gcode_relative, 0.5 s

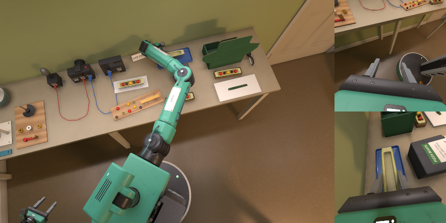R 338 -877 80, -52 -48 -71, -68 74 0, 41. L 476 264 143, 8 -70 -71, -99 -12 0, 62. Base. Camera -78 -121 1461, 16 -27 -95, -89 -46 -2

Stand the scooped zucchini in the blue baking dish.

T1 G91 G1 X-11.4 Y-18.2 Z-40.7 A0.0 B0.0 C0.0 S36.8
